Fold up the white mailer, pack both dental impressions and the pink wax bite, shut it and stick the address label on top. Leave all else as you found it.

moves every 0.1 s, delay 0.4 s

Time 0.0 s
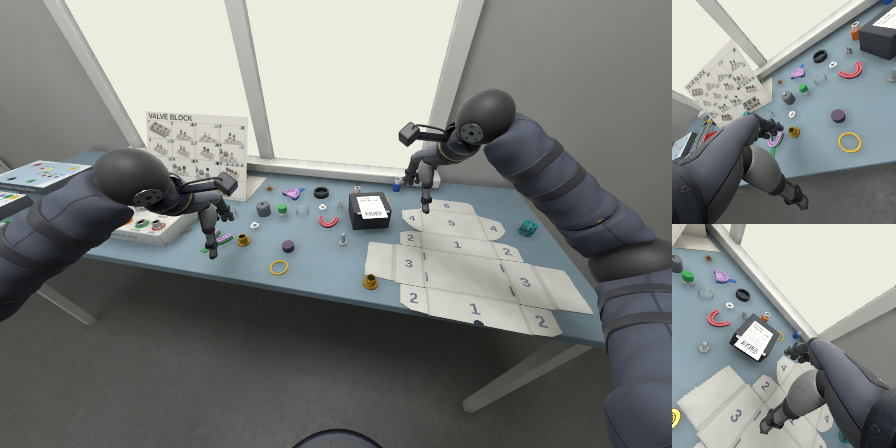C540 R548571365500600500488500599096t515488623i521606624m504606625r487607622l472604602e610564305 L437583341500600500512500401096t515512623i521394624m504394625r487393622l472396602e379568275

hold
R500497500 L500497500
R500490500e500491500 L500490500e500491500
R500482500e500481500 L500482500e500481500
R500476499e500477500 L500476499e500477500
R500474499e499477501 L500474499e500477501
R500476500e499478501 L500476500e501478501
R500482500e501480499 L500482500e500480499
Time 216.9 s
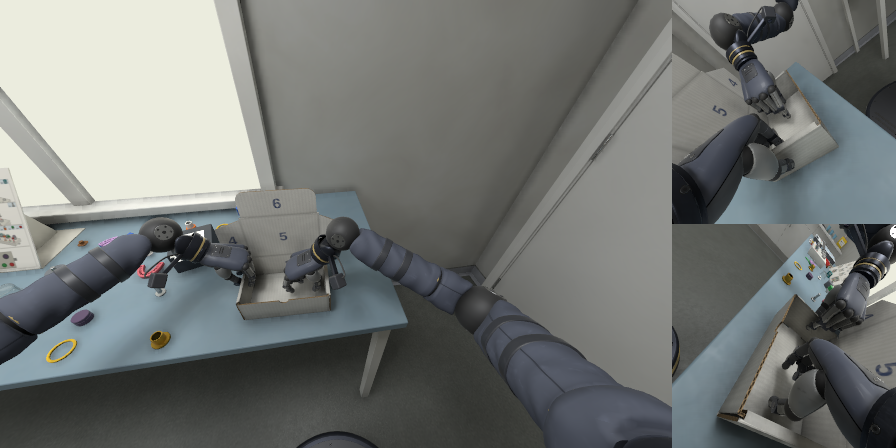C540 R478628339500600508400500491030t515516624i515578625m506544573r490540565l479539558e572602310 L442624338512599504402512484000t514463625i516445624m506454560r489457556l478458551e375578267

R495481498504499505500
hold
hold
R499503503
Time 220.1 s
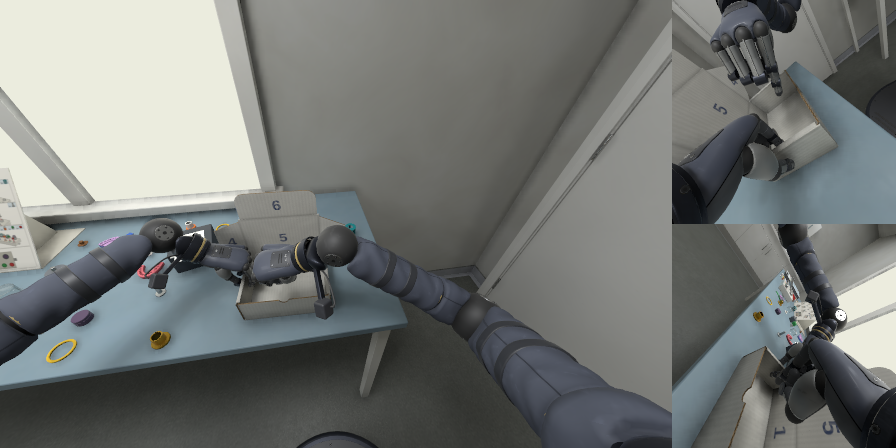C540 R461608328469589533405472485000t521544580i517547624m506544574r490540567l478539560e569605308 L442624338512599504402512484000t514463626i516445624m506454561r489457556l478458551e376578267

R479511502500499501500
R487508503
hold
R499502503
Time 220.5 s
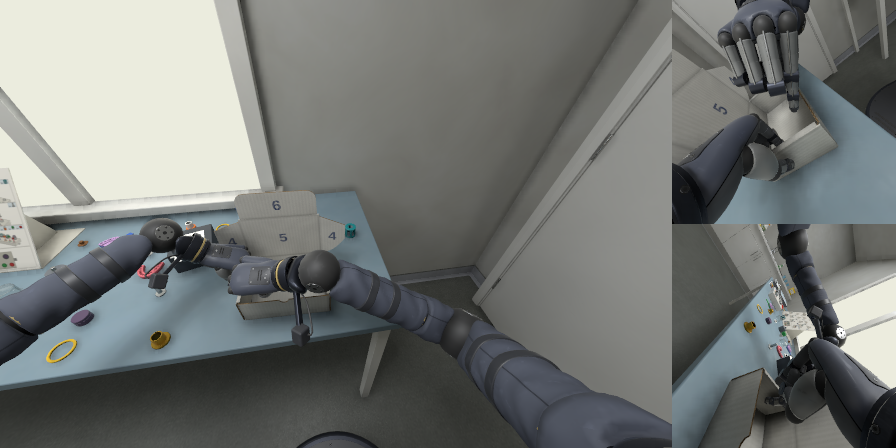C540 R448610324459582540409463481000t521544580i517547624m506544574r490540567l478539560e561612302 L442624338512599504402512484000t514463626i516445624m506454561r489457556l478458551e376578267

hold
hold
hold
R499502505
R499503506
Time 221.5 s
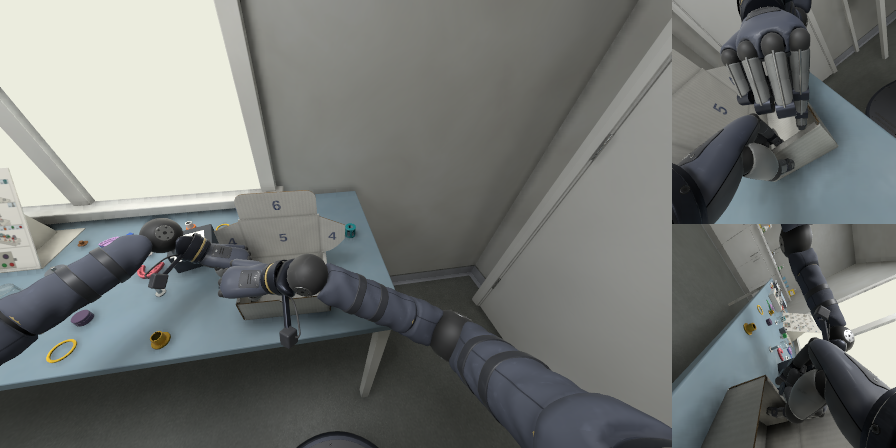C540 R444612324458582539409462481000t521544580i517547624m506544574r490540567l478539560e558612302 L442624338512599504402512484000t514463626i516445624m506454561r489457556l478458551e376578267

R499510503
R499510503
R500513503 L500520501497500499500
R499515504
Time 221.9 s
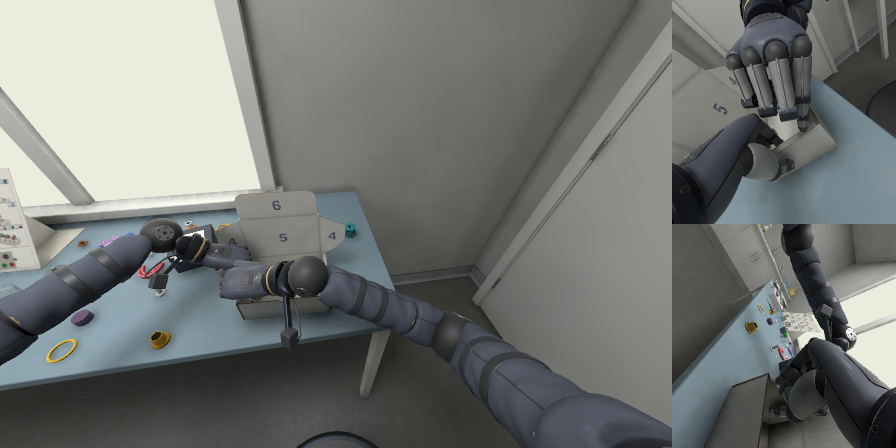C540 R444614324458582539409462481000t521544580i517547624m506544574r490540567l478539560e559613301 L442624338512599504402513484000t514464626i516445624m506454561r489457556l478458551e375578267

R499517504i500502501 L501520501498500498500
R499517504
R499517504i500501500
hold
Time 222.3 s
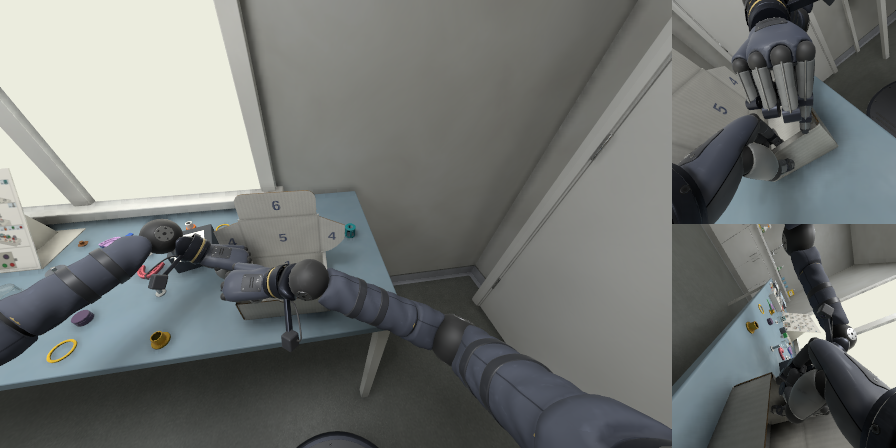C540 R444615324457581540410461480000t521544580i517547624m506544574r490540567l478539560e559614301 L441625338512599504402513484000t514464626i516445624m506454561r489457556l478458551e375579267

hold
R499513504499500498500i500502501
R499510504i500503501
R498507505499500499500i500501501
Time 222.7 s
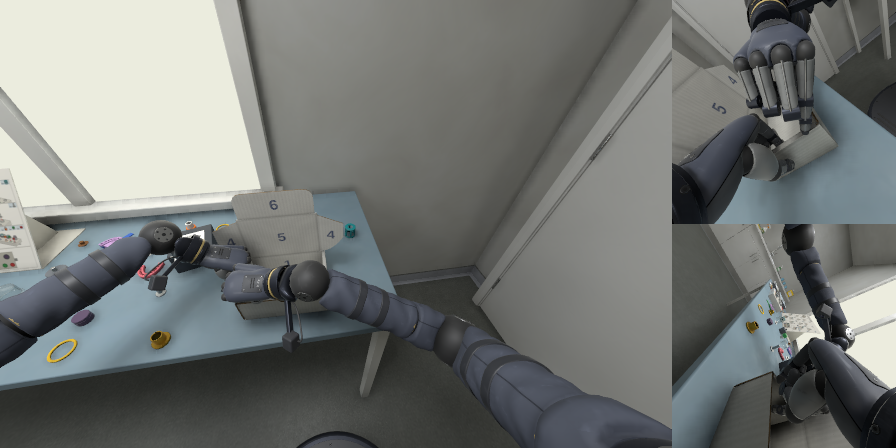C540 R444615324456580540410461480000t521544580i517550625m506544574r490540567l478539560e559614301 L441625339513599505402514484000t514464626i517445624m506454560r489457556l478458551e375579267

R499502505i501496499
R505494508497501496500
R513486511494501492500i500497499
R522485515492500489500
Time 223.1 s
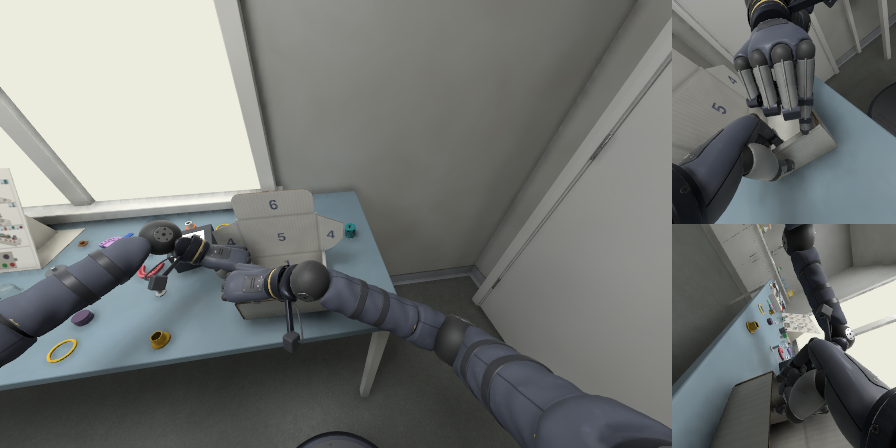C540 R444615324456580540410461480000t521544580i517550625m506544574r490540567l478539560e560614301 L441625338514599505402514484000t514464626i517445624m506454560r489457556l478458551e375579267

R528491517490501487500i500501500
R531496518489501487500
R531497518490501487500
R531497519490501487500i500499500
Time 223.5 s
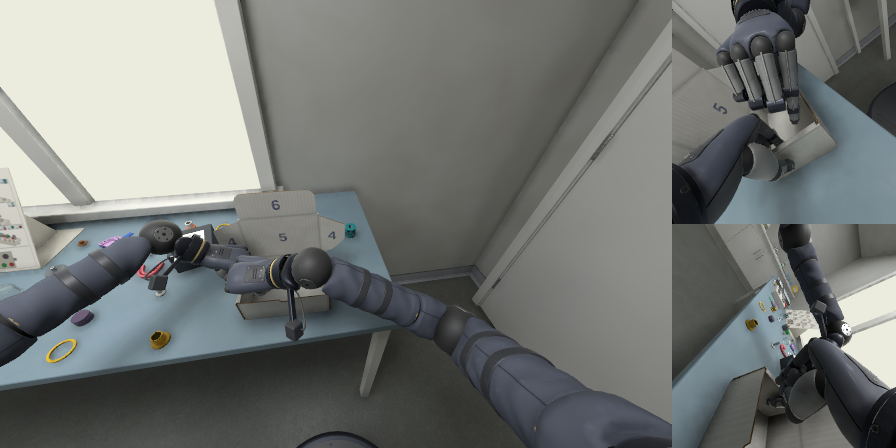C540 R449611326463585536407467483000t521544580i517547624m506544574r490540567l478539560e560611304 L442624338514599505402514484000t514464626i517445624m506454561r489457556l478458551e376579266

R530497518490502487500i500500501
R530498518490502487500
R528498517490501488500
R518499513493501492500
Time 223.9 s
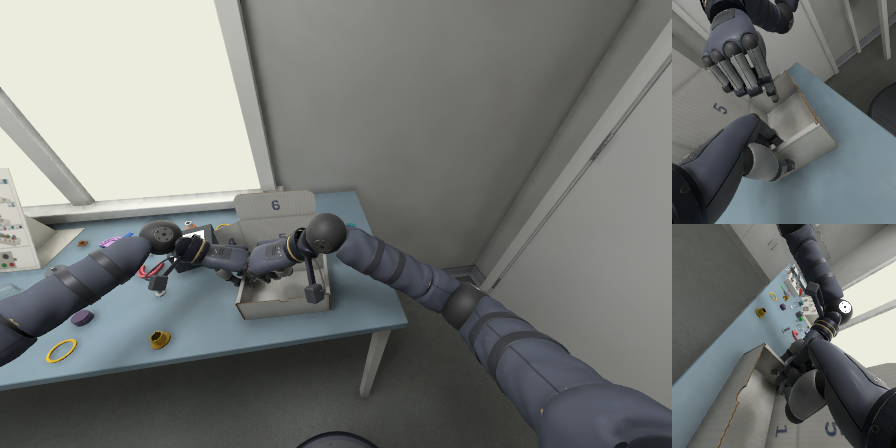C540 R462609332480595524402483487000t521544580i518548624m506544574r490540567l478539560e564601311 L442625338513599505402514484000t514464626i517445624m506454561r489457556l478458551e375579266

hold
hold
hold
hold
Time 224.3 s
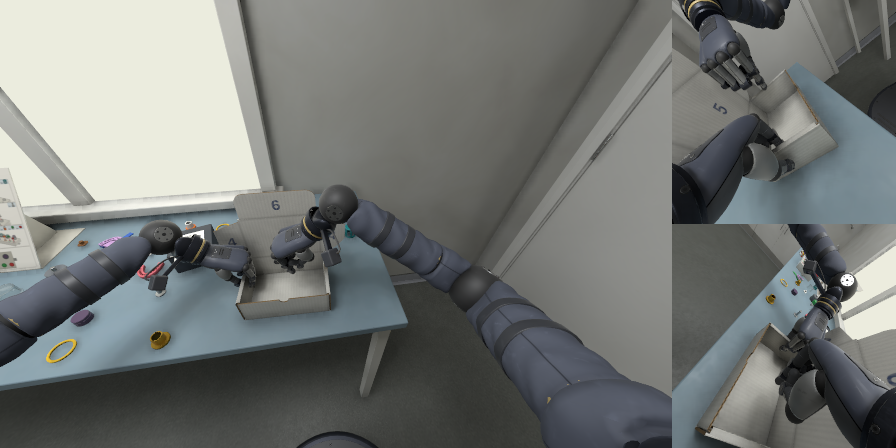C540 R476607338498599511400499491000t521544580i518547624m506544574r490540567l478539560e568593316 L442625338513599505402514484000t514464626i517445624m506454561r489457556l478458551e375579266

hold
Rt500500502i499504501
Rt500499515i498518504
Rt497483537i497538504
Rt495455541i498548501l501500500
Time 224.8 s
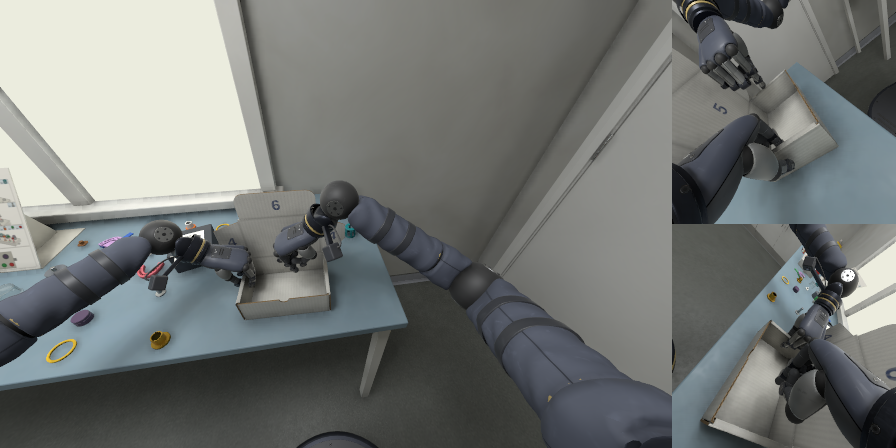C540 R476607338499599510400500491000t521544580i518547624m506544574r490540567l478539560e568592316 L442625338513599505402514484000t514464626i517445624m506454561r489457556l478458551e375579266

Rt495449526i499543496
Rt497462507i500527495
Rt499482498
Rt500492499
hold
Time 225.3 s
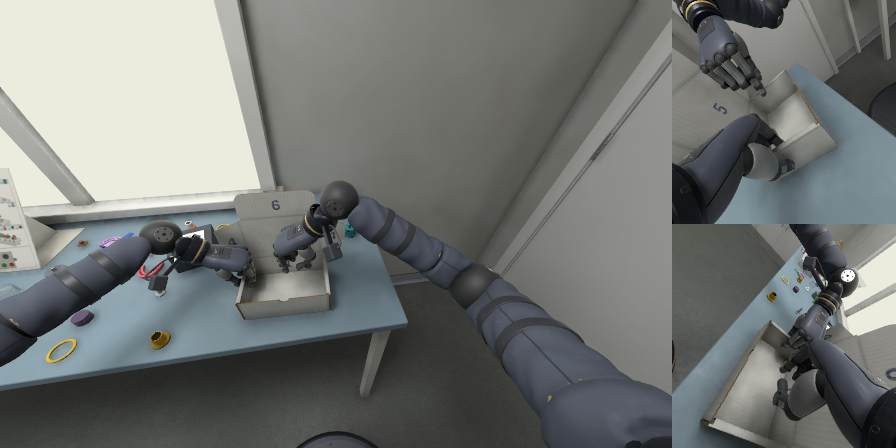C540 R476607338499599510400500491018t518528617i515579629m506544574r490540567l478539559e568592316 L442625338513599505402514484000t514464626i517445624m506454561r489457556l478458551e375579266

hold
R500507504t500514502i500492502
R501511505499499499500t500515502i500489502
R502513505t500513501i500486501
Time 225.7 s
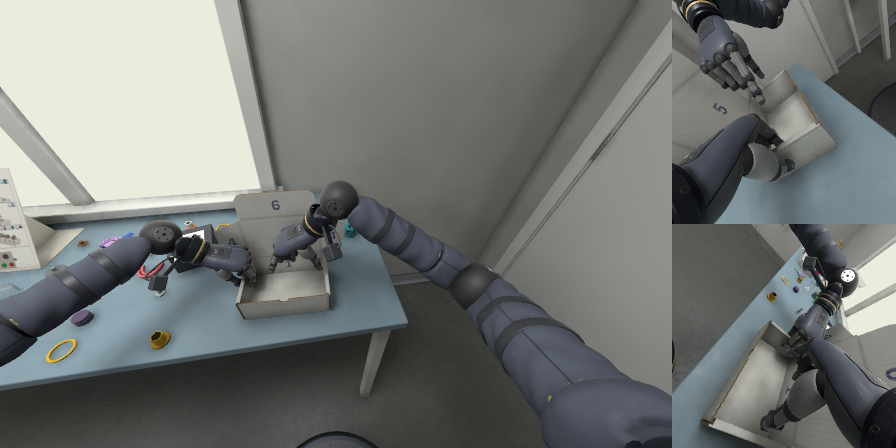C540 R476607338499599510400500491072t515488623i515606624m506544574r490540567l478539560e568592316 L442625338513599505402514484000t514464626i517445624m506454561r489457556l478458551e375579266

R501513505499500499500i500488500
R501513506t500505500i500490500
R501513506499500499500t500501498i500489500
R502513505t500501498i500496500
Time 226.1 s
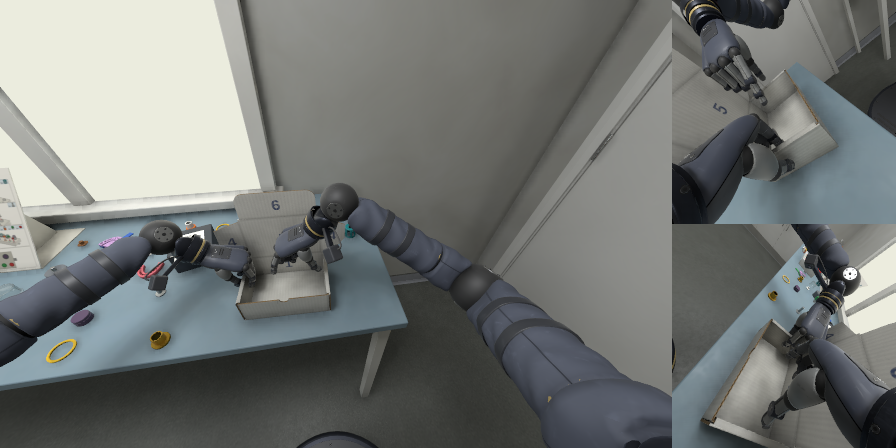C540 R476609338500599510400501491059t515497624i515598625m506544574r490540567l478539560e568593316 L442625338513599505402514484000t514464626i517445624m506454561r489457556l478458551e375579266

R501513505t500508500i500496500
R501513505498500500500t500504500i500496500r500500499
R502514505498500499500t500513499i501486498m500500498r500500498l501500498
R502518505t500503500i500499500m500500501r500501500l501500500
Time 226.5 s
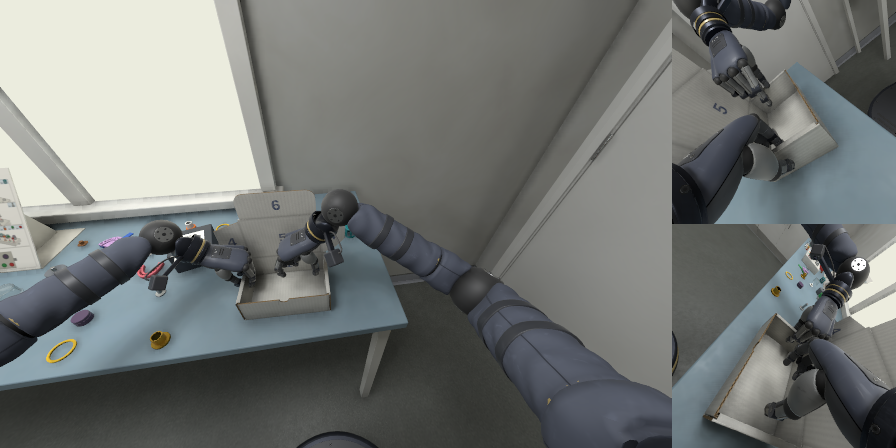C540 R477614340501600509400502491043t515505625i515582626m506544574r490540567l478539560e569595315 L442625338513599505402514484000t514464626i517445624m506454561r489457556l478458551e375579266

R502524505t500503500m500500501
R502531504r500500501l500500501
R503534504
R501531503
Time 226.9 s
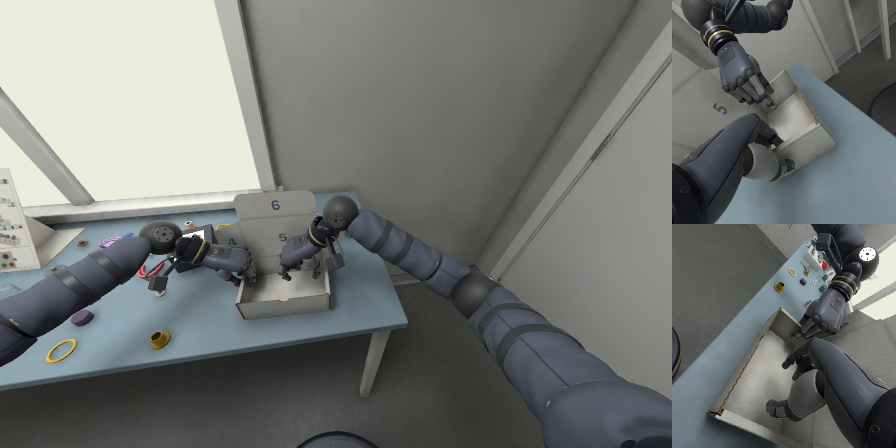C540 R478619340502600508400502490029t515514624i516573625m506544573r490540565l479539559e569597313 L442625338513599505402514484000t514464626i517445624m506454561r489457556l478458551e375579266

R500524502
R500516502 L500519501
hold
Ri500503501
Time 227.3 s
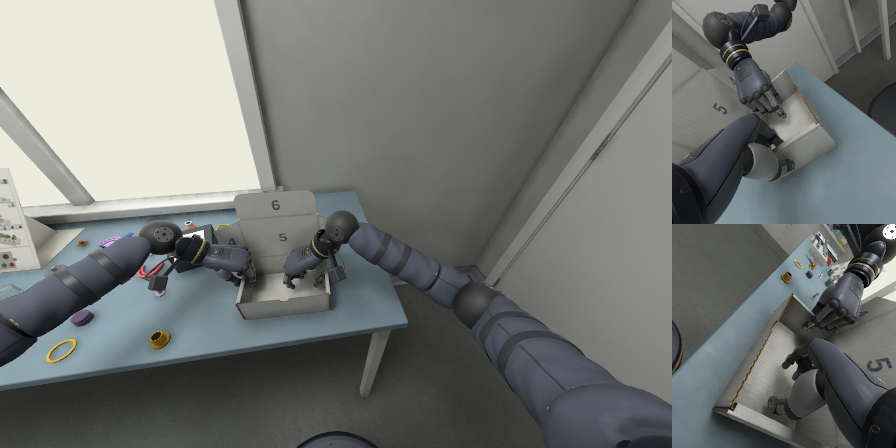C540 R479631341502600508400503490031t515515625i515579626m506544574r490540566l479539559e571602310 L442625338513599505402514484000t514464626i517445624m506454561r489457556l478458551e375579266

Ri500504501
L500518501t502482494i501509496m500501501
Ri501505501 L500516501497500500500t501494499i501503499m500500501
L500514501t500501500i500499500
Ri501506501 L500512501t500502500i500498500m500500501
